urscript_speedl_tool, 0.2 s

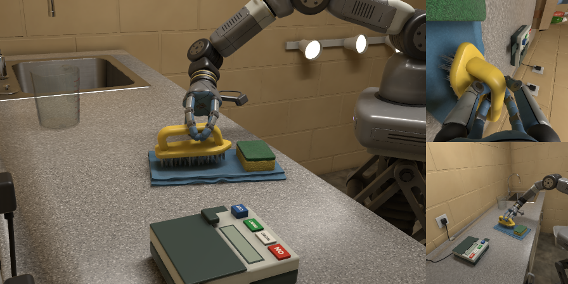R -14 342 882, -2 52 -86, -63 -67 -39, 11, tips 0 -7 124, 13 0 127, 0 18 128, -7 0 123. Camera 428, 1 38 93, 100 -4 0

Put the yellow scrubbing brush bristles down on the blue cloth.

speedl(in_tool([-0.018, -0.026, 0.017, 0.00, 0.00, 0.00]), a=5)
rq_move(236)
set_thumb([0.000, 0.000, 0.000])
set_index([0.000, 0.000, 0.000])
set_middle([0.000, 0.000, 0.000])
set_ring([0.000, 0.000, 0.000])
